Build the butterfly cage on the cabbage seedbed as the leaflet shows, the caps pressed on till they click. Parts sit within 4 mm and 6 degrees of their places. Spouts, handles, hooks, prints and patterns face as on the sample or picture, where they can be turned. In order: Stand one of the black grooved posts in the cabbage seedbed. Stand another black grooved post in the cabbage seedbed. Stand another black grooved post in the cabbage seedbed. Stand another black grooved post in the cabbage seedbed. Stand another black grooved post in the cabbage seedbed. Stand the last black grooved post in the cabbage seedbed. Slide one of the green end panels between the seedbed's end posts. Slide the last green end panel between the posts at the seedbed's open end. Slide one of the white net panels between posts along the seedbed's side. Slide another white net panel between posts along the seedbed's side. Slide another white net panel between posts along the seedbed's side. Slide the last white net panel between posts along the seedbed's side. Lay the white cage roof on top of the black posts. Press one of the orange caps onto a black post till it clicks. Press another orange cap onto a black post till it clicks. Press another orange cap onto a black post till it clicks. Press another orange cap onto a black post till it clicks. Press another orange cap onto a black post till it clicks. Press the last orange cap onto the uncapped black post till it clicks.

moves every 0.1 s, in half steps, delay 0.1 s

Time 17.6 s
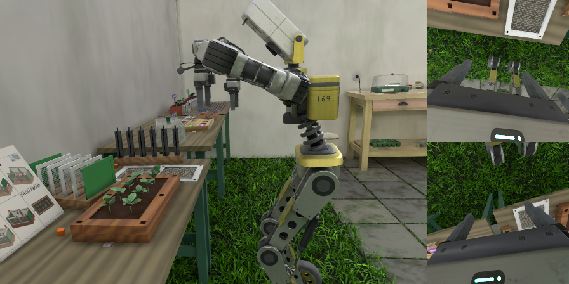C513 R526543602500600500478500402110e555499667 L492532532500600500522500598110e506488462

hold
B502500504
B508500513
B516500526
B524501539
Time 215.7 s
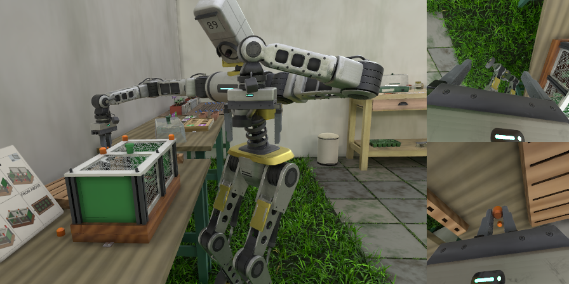C513 R382577564500600500463500407021e426515621 L523542426500600500407500537110e592507432

R553430436
R553432436
R554434435
R557438432
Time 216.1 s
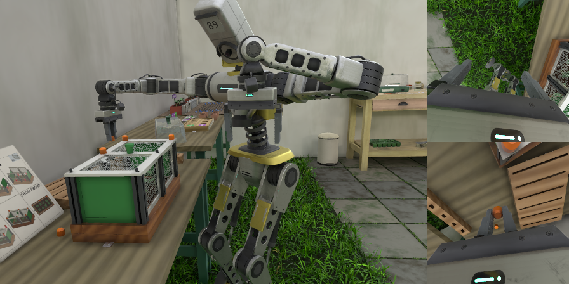C513 R392564552500600500463500407021e424511617 L523542426500600500407500537110e592507432

R559444431e486472456
R562450428e486468447
R563456424
R566464421
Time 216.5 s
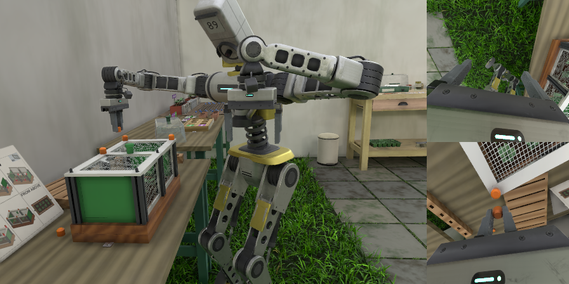C513 R406550536500600500463500407021e421506607 L523542426500600500407500537110e592508432

R566472421
R567480420
R569486419
R569494416
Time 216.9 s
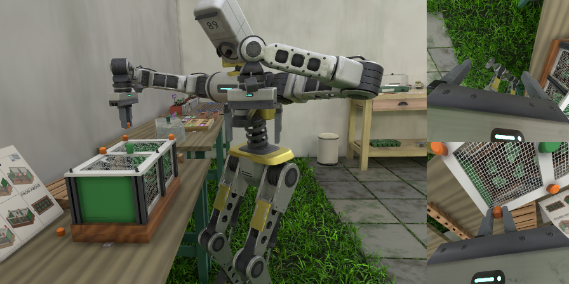C513 R420545519500600500463500407021e419502592 L523542426500600500407500537110e592508432

R567502417e507486417
R569508419e512488414
R569512419e517492416
R567516420
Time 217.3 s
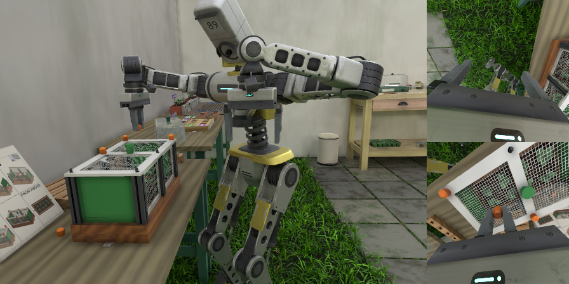C513 R435545501500600500463500407021e420499574 L523542426500600500407500537110e592507432

R563518424
R559522431
R553528439
R534528460
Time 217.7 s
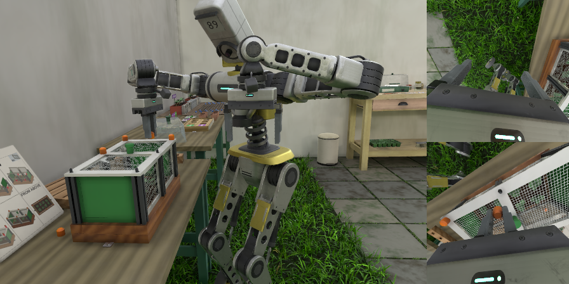C513 R447549487500600500463500407021e426499556 L523542426500600500407500537110e592507432

R516524479
R506516492
hold
hold
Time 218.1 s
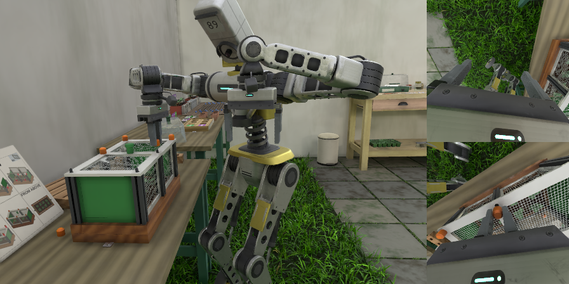C513 R452554481500600500463500407021e429501550 L523542426500600500407500537110e592507432

hold
hold
R500508500
R501516501
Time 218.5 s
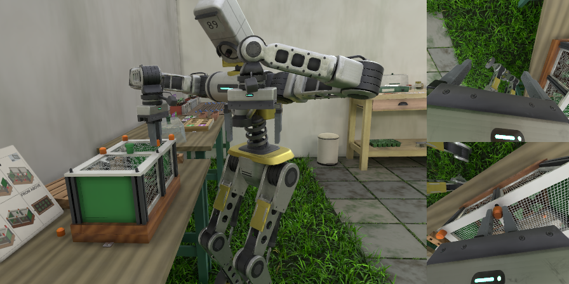C513 R452554481500600500463500407021e429501550 L523542426500600500407500537110e592507432

R501518501
R500516500
R500518500
R500520500
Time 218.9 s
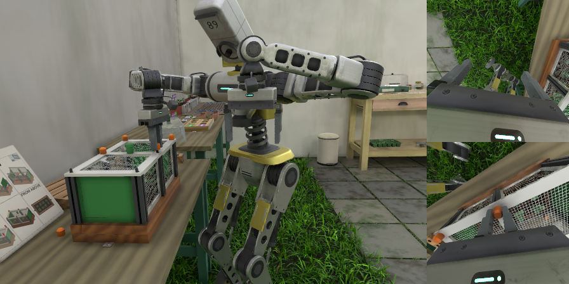C513 R452558482500600500463500407021e428503550 L523542426500600500407500537110e592507432

R500524500
R500526500
R501532501
R500538500
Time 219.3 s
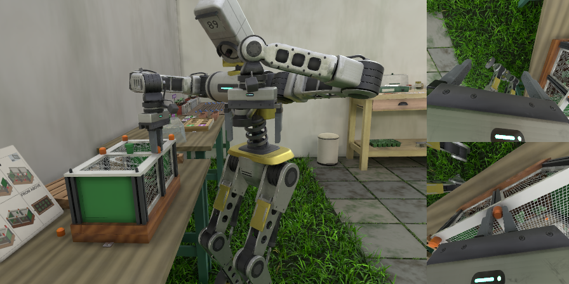C513 R452560481499600499463499407021e428505550 L524542426500600500407500537110e592507432

R501538501
R500538503
R500536503
hold
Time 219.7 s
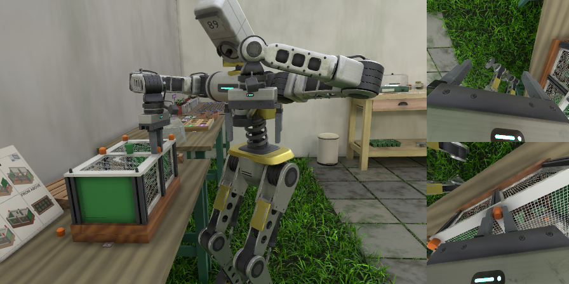C513 R452561481499600498463498407021e428505550 L524542426500600500407500537110e592507432

R500532503
R500518503
R500506503503500500521
R501502501
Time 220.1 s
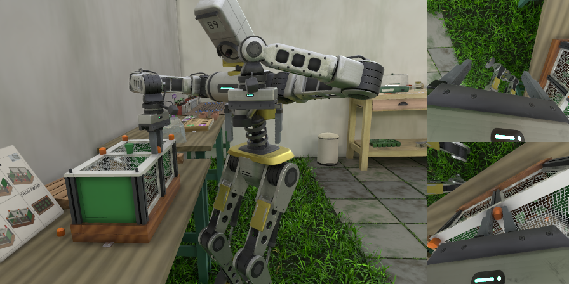C513 R452561481500600499463499407021e428505550 L524542426500600500407500537110e592507432

R500500500501500499500
hold
hold
hold
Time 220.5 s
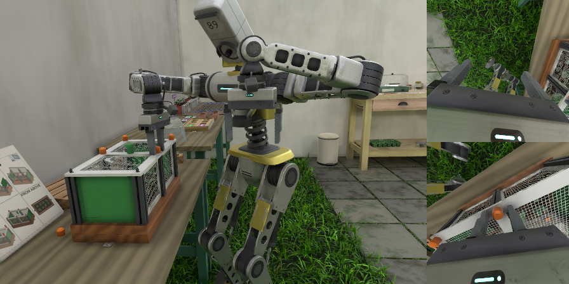C513 R452561481500600500463500407042e428505550 L523542426500600500407500537110e592507432

R501490501
R501476501
R500456500
R499446499
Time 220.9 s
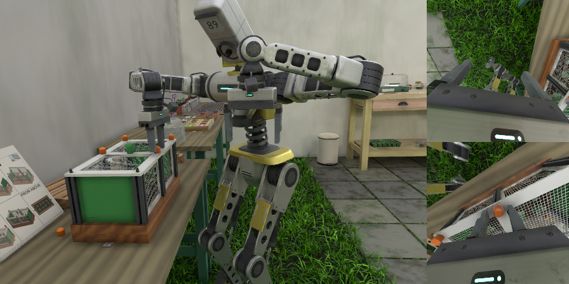C513 R452557482500600500463500407042e428504550 L523542426500600500407500537110e592507432

R500452500
R500468500
R500484500
hold
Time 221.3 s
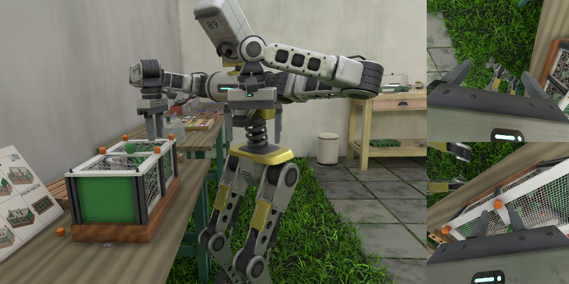C513 R452549482500600500463500407042e429499550 L523542426500600500407500537110e592507432

hold
hold
B496500504
B485500516
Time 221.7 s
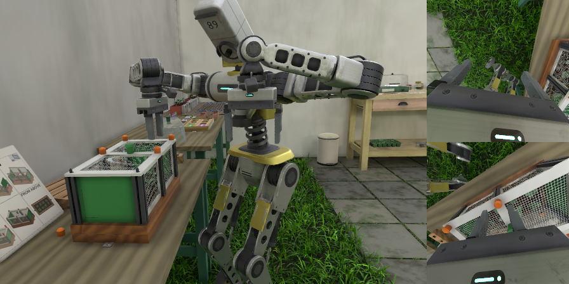C513 R452548482500600500463500407042e429499550 L524542426500600500407500537110e592507432

B471499532
L507498502 B457498548
R506498500 B447497559
L504500502 B442497564
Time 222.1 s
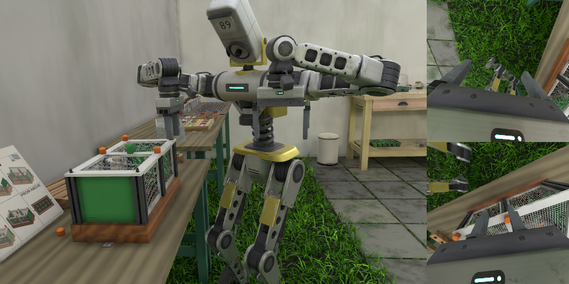C513 R470548482500600500473500404042e438499548 L547542434500600500404500527110e610507444

B442497564
B446497559
B455498550
R497500500 L497500500 B468498536
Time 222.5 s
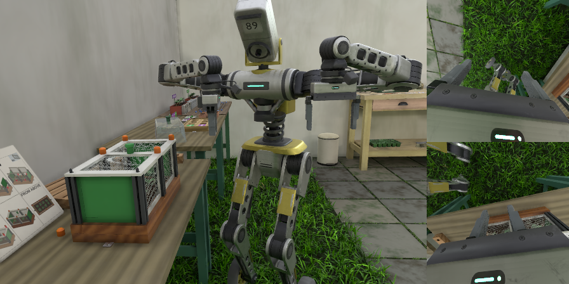C513 R502548488500600500491500400042e458499546 L586542455500600500400500509110e647507477

B484499519
L494500497 B501500509
R494502497 L493502496 B516500513
B530501526
